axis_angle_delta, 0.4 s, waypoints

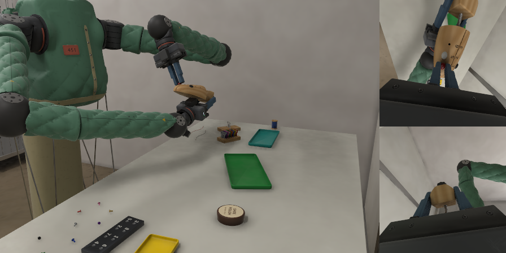R 701 162 220, -1 96 29, -100 -1 1, 53. L 669 33 303, 47 -7 -88, 88 16 45, 11. Camera 1408 -907 459, -57 78 -26, 81 59 0

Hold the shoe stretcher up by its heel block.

right position: -0.1 0.1 0.2; rotation: -0.89 -0.17 -0.42 1.9; gripper: 4.3
left position: 0.4 -0.2 -0.7; rotation: 0.88 0.13 0.45 1.3; gripper: 0.6
